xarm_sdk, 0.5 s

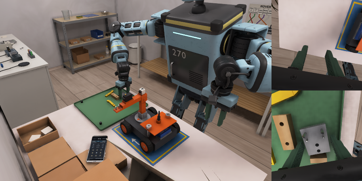R 294 -327 818, 0 0 -100, -99 -17 0, 62. L 362 336 1049, 0 0 -100, -2 -100 0, 42. Base. Camera 945 579 1517, -55 -66 -51, -76 65 -2
right.set_servo_cartesian([294.2, -327.4, 817.6, -179.8, -0.1, -80.3])
right.set_gripper_position(482)
left.set_servo_cartesian([361.8, 335.6, 1048.6, -179.7, 0.0, -1.1])
left.set_gripper_position(326)
base.move(0.0, 0.0, 0.0)

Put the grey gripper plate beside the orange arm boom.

right.set_servo_cartesian([294.4, -327.5, 833.0, -179.8, -0.1, -80.1])
right.set_gripper_position(319)
left.set_servo_cartesian([362.0, 335.5, 1048.4, -179.7, 0.1, -1.1])
base.move(0.0, 0.1, 0.0)
